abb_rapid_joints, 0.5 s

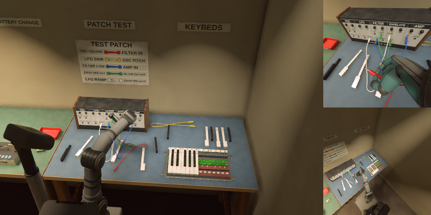R joints 23 4 3 90 33 81 2, 438 -4 146, -31 66 -69, 88 -8 -48, 0, tips 15 30 90, 16 46 91, 6 38 53. Torso joints 378. Base. Camera -794 -384 1244, 81 6 -58, 7 -100 0
MoveAbsJ [23.4,3.9,2.8,90.4,33.1,81.3,2.2], vmax, fine, tool0;
g_MoveTo 0.0;
Set_thumb [15.0,30.5,89.7];
Set_index [15.7,45.6,90.9];
Set_middle [5.6,37.8,52.9];
Set_torso [377.6];
Set_base [0.0,0.0,0.0];

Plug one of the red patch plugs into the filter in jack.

MoveAbsJ [2.3,12.0,8.8,70.3,-11.3,81.8,73.0], vmax, fine, tool0;
g_MoveTo 0.5;
Set_thumb [19.4,55.8,69.2];
Set_index [21.8,22.9,70.4];
Set_middle [5.6,37.3,53.6];
